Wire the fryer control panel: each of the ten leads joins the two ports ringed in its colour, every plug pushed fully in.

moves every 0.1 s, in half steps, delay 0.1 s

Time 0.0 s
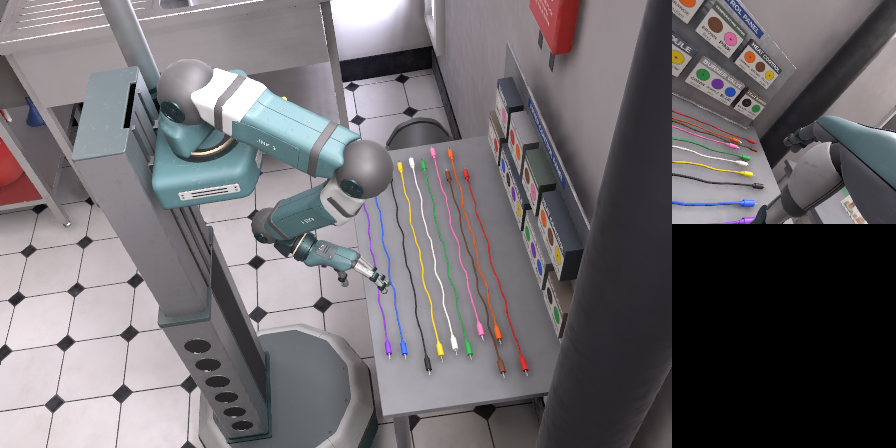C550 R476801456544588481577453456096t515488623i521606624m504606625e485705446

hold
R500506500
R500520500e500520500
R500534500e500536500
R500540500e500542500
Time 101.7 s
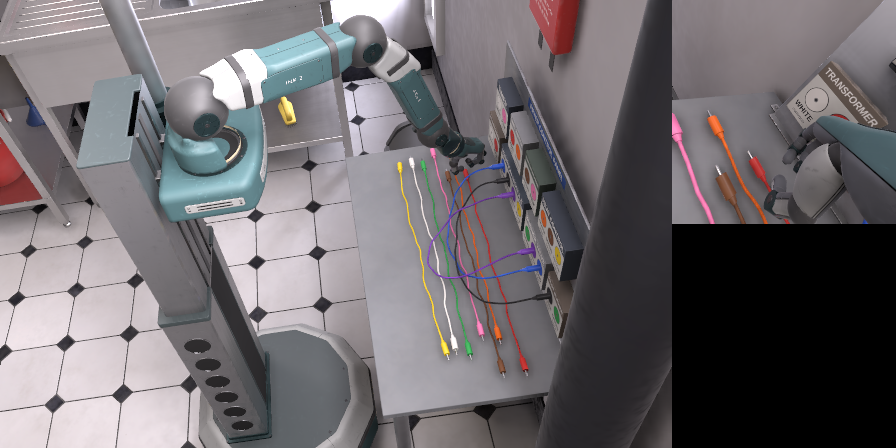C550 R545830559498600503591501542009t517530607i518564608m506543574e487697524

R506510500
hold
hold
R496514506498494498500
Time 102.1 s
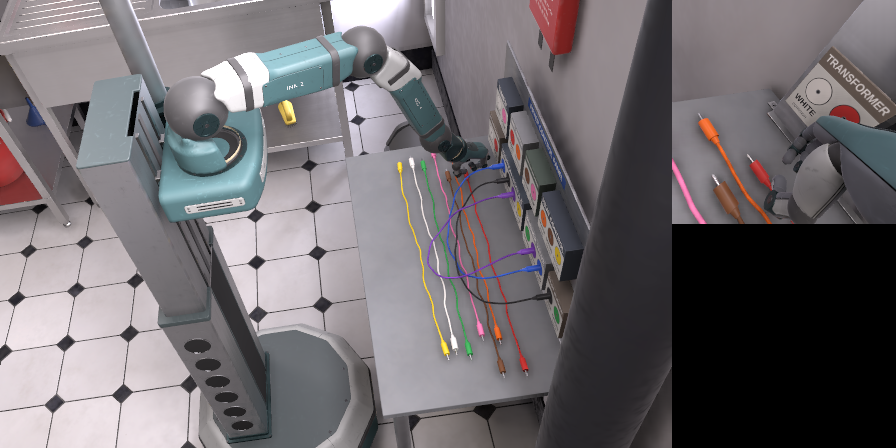C550 R546833560498600506592500538009t517530607i518564608m506543574e486702523

R490530514494488498500
R490532512494490498500
R496526508498494498500
R498522504
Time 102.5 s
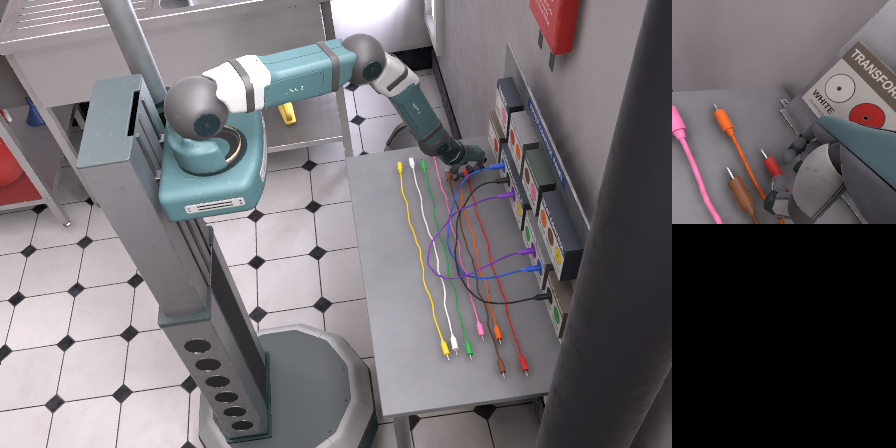C550 R545839562499600503590500544009t517530607i518564608m506543574e485709525

R498520500
R500510500
hold
Rt500505500i500495500
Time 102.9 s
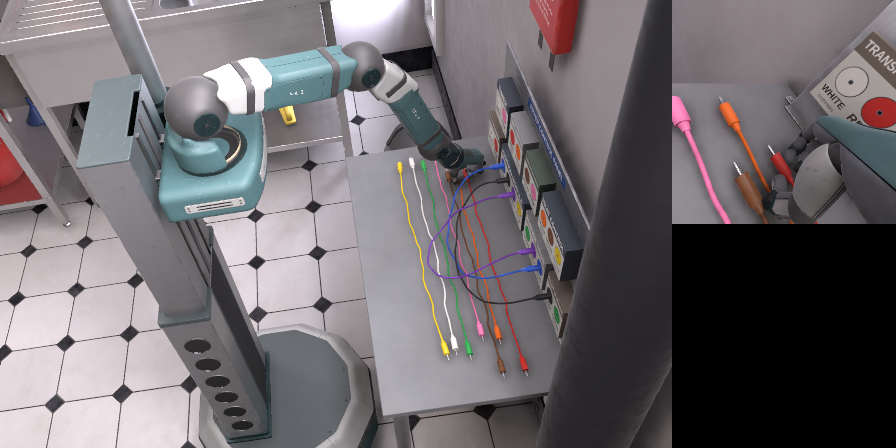C550 R545842562499600503590500545009t517530606i518564607m506543574e484712524

hold
hold
Rt500501500
Rt501500499i501497499
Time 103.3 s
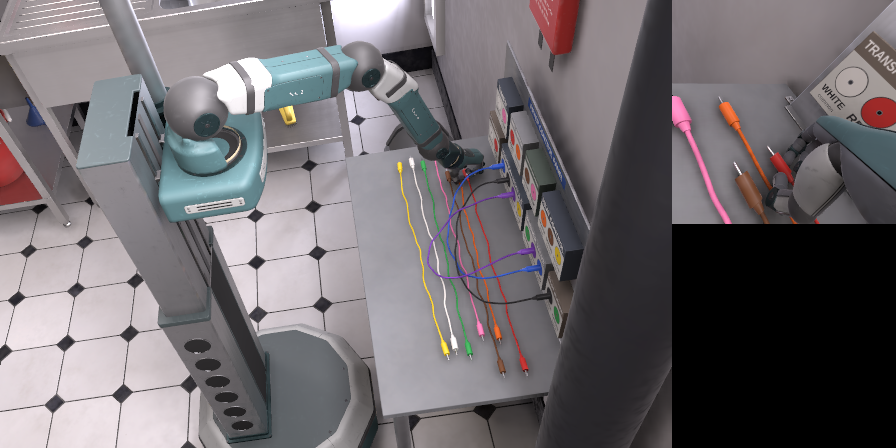C550 R545841562499600503590500545003t517533607i518561608m506543574e484712524

Rt501504497i501494497m500500497
Rt501507496i501492496
Rt501507497i501493497m501500497
Rm501500497
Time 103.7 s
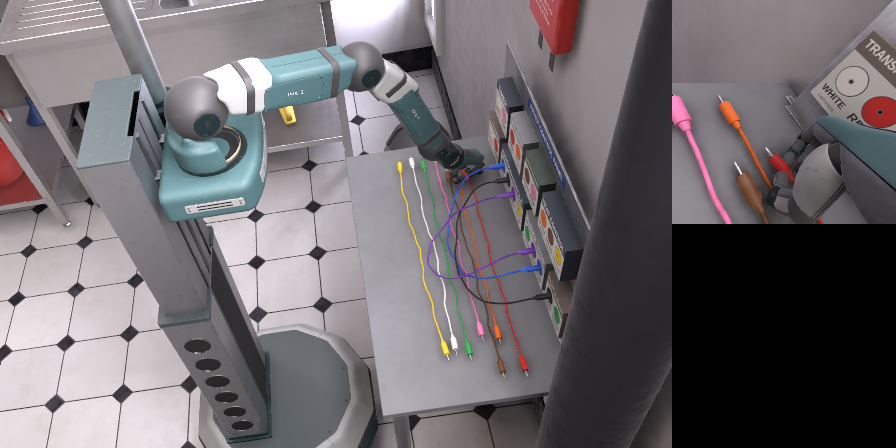C550 R545842562499600503590500545001t518534605i519558607m506543571e484712524

Rm500500497
Rt501507497i501493497m500500497
Rm500500497
hold
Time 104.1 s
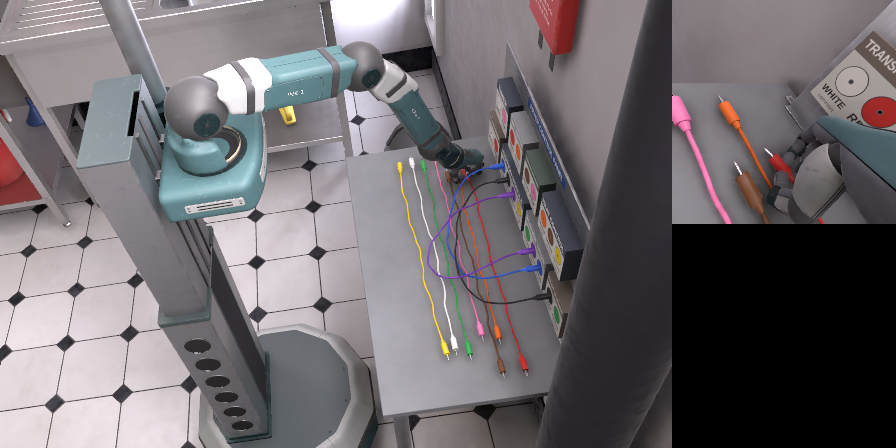C550 R545842562499600503590500545001t518535606i518558607m507543567e484712524

Rm500500497
R502502502
hold
R500500500t501508497m500501499
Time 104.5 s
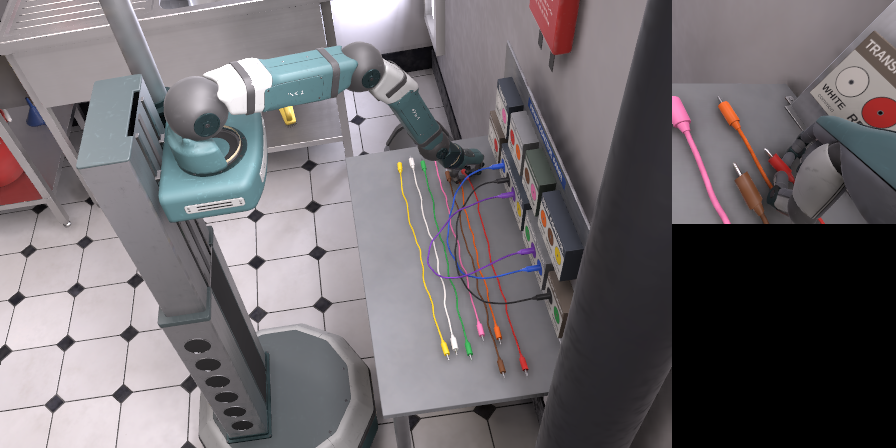C550 R545842562499600503590500545001t517534606i519557607m507543564e484712524

hold
hold
R500470494500502500500
R500440488502506504500
R496418482508518510500
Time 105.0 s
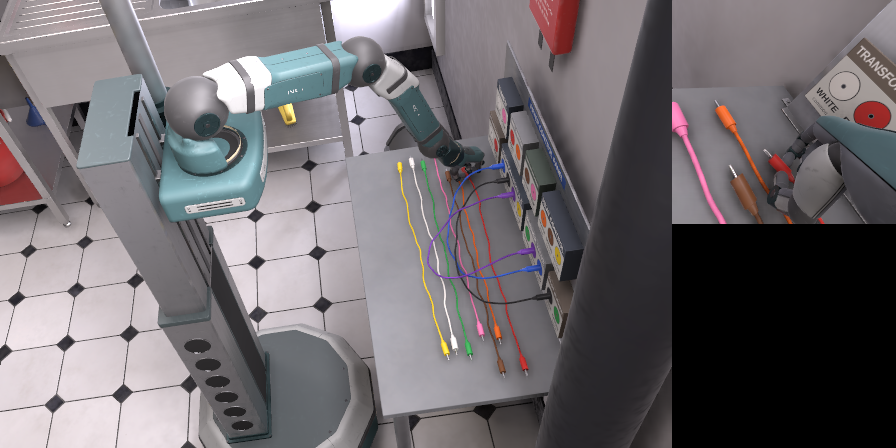C550 R545837562499600503590500544001t517535606i518557607m507544563e485709524

R492410480512530518500
R490410478516538524500
R490416478516544526500
R490420480516546526500
